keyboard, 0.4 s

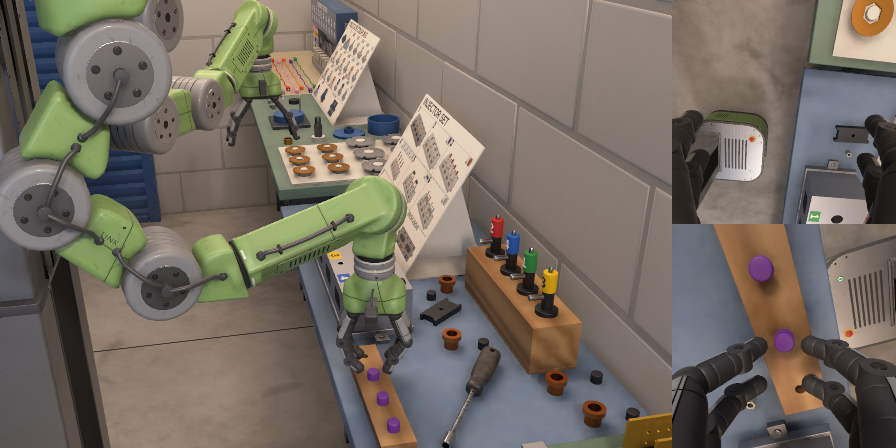R 46 640 932, 0 100 0, -100 0 8, 26, tips 18 -21 147, 18 22 147, -18 23 146, -18 -23 146. L -176 482 1592, 0 100 0, 96 0 26, 126, tips 18 74 147, 18 -74 147, -18 -74 147, -18 74 147. Base. Camera 682, -1 41 91, 100 2 0

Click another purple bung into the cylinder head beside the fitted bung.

R> f9 x26 thumb 0 2 0 index 0 0 -1 middle 0 -5 0 ring 0 5 0
